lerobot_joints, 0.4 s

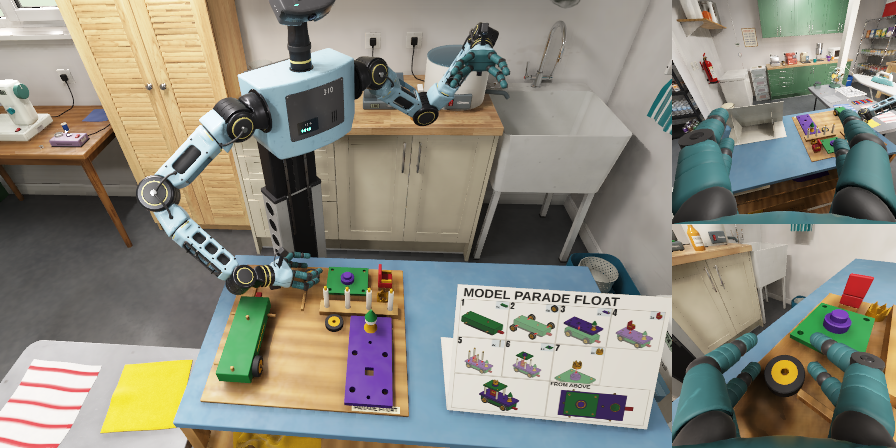R joints -5 68 -39 97 145 -53 -31, 319 -198 48, 8 93 -37, 100 -9 -1, 54, tips 19 -35 131, 19 35 131, -19 35 131, -19 -35 131. L joints 11 45 47 117 -66 89 -120, 402 338 501, 60 -79 -17, -80 -59 -7, 112, tips 19 66 131, 19 -66 131, -19 -66 131, -19 66 131. Torso joints 839. Base. Camera 1043 -600 945, -62 43 -66, 60 80 -4
{"right_j1.pos": -5.2, "right_j2.pos": 68.0, "right_j3.pos": -39.4, "right_j4.pos": 97.0, "right_j5.pos": 145.5, "right_j6.pos": -52.8, "right_j7.pos": -31.0, "right_grip.pos": 48, "right_thumb_x.pos": 18.7, "right_thumb_y.pos": -35.1, "right_thumb_z.pos": 131.0, "right_index_x.pos": 18.6, "right_index_y.pos": 34.9, "right_index_z.pos": 130.7, "right_middle_x.pos": -18.6, "right_middle_y.pos": 35.1, "right_middle_z.pos": 131.2, "right_ring_x.pos": -18.6, "right_ring_y.pos": -35.3, "right_ring_z.pos": 131.1, "left_j1.pos": 11.4, "left_j2.pos": 45.3, "left_j3.pos": 47.0, "left_j4.pos": 117.0, "left_j5.pos": -66.3, "left_j6.pos": 89.4, "left_j7.pos": -119.7, "left_grip.pos": 100, "left_thumb_x.pos": 18.6, "left_thumb_y.pos": 66.1, "left_thumb_z.pos": 131.0, "left_index_x.pos": 18.6, "left_index_y.pos": -66.2, "left_index_z.pos": 131.0, "left_middle_x.pos": -18.6, "left_middle_y.pos": -66.2, "left_middle_z.pos": 131.0, "left_ring_x.pos": -18.6, "left_ring_y.pos": 66.2, "left_ring_z.pos": 131.0, "t1.pos": 839.3, "forward.pos": 0.0, "left.pos": 0.0, "turn_left.pos": 0.0}

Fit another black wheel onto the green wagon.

{"right_j1.pos": -3.5, "right_j2.pos": 66.8, "right_j3.pos": -42.0, "right_j4.pos": 95.2, "right_j5.pos": 145.3, "right_j6.pos": -52.0, "right_j7.pos": -31.9, "right_grip.pos": 27, "right_thumb_x.pos": 18.7, "right_thumb_y.pos": -21.7, "right_thumb_z.pos": 128.8, "right_index_x.pos": 18.6, "right_index_y.pos": 14.9, "right_index_z.pos": 127.4, "right_middle_x.pos": -18.6, "right_middle_y.pos": 15.2, "right_middle_z.pos": 127.4, "right_ring_x.pos": -18.6, "right_ring_y.pos": -15.7, "right_ring_z.pos": 127.3, "left_j1.pos": 11.4, "left_j2.pos": 45.3, "left_j3.pos": 47.0, "left_j4.pos": 117.0, "left_j5.pos": -66.3, "left_j6.pos": 89.4, "left_j7.pos": -119.7, "left_grip.pos": 100, "left_thumb_x.pos": 18.6, "left_thumb_y.pos": 66.1, "left_thumb_z.pos": 131.0, "left_index_x.pos": 18.6, "left_index_y.pos": -66.2, "left_index_z.pos": 131.0, "left_middle_x.pos": -18.6, "left_middle_y.pos": -66.2, "left_middle_z.pos": 131.0, "left_ring_x.pos": -18.6, "left_ring_y.pos": 66.2, "left_ring_z.pos": 131.0, "t1.pos": 839.3, "forward.pos": -0.1, "left.pos": 0.1, "turn_left.pos": 0.0}
